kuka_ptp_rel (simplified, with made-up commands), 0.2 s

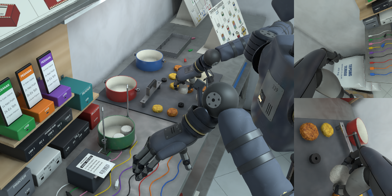R joints 102 129 -131 129 28 -40 23, 271 -529 74, -1 -34 -94, 100 -4 0, 27, tips 15 17 124, 15 74 125, 6 44 69, -10 41 62, -21 40 56. L joints 75 61 -42 124 71 -102 51, 475 270 375, 0 0 -100, -100 0 0, 96, tips 15 12 123, 21 -106 124, 4 -106 125, -13 -107 122, -28 -104 102. Torso joints 788. Base. Camera 575 861 973, -8 -82 -56, -100 8 2

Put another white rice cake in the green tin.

R: PTP_REL {A1 -0.21, A2 0.03, A3 0.32, A4 0.10, A5 0.24, A6 -0.03, A7 -0.10}
R: GRIP(12.4)
